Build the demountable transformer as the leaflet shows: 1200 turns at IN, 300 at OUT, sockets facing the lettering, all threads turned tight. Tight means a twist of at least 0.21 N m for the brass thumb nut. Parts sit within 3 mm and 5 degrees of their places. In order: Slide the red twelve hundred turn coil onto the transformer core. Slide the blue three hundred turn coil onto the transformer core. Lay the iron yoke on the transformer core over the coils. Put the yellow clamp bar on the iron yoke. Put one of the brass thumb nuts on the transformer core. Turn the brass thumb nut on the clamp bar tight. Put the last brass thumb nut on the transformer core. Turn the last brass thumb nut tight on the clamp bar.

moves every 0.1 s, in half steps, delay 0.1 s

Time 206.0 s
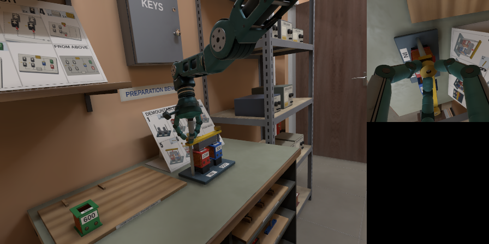C512 R500555436500597526497474597024t500480653i518510652m483510652e532482382

R494498503500622502500i489492494
R495500505502622502500i489492494
R495500505502622500500i489492494
R497498506502622500500i490492495
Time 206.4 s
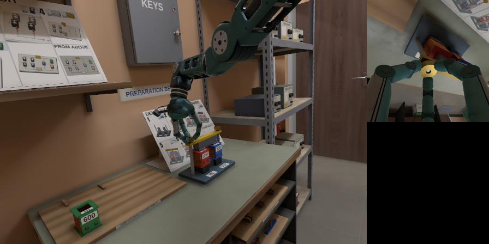C512 R500555436520597516573474563024t500480653i518510652m483510652e533484381

R499498506502622500500i490492494
R499500506502622500500i490491494
R501500506502624500500i490491494
R503498504502624500500i490491495
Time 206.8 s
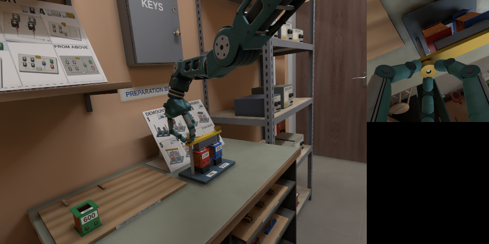C512 R500555437526596495595473483024t500480653i518510652m483510652e534487380

R503498504500614500500i490491494
R502500502500572500500i490491494
R502498502502528500500i490491494
R502498500i490491494
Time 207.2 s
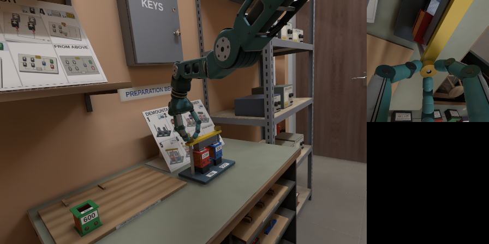C512 R500555437517597480565474428024t500480653i518511652m483510652e534488379

Ri490491494
Rt500509496i492493496m508495496
R502496500498496500500t500503499i497498499m503498499
R502496500498492500500t500499500i501500500m499500500
